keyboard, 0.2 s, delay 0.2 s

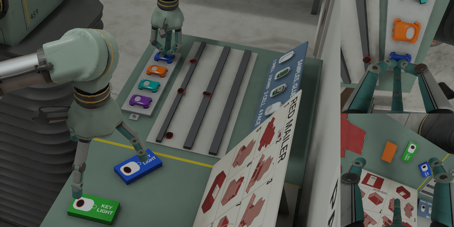R -118 726 687, 0 100 0, 36 0 93, 142, tips 0 -82 147, 71 41 147, -71 41 147. L 7 916 1313, 0 100 0, -93 0 -37, 2, tips 0 8 146, 8 -5 147, -8 -5 147. Camera 946, 1 66 75, 100 -2 0

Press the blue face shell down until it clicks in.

L> f8 x2
